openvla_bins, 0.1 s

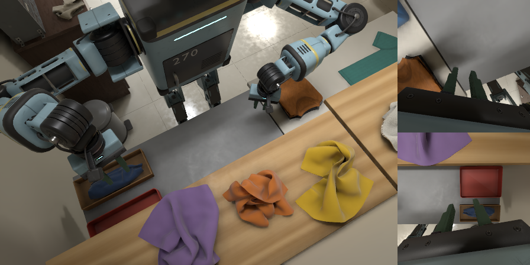R -211 106 633, 19 60 78, -77 58 -26, 41. L 254 -110 1015, 6 37 93, -98 -17 13, 26. Base. Camera 1045, -6 -37 -93

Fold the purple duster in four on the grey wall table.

136 132 114 127 135 134 94 128 128 128 128 128 128 60 128 128 128
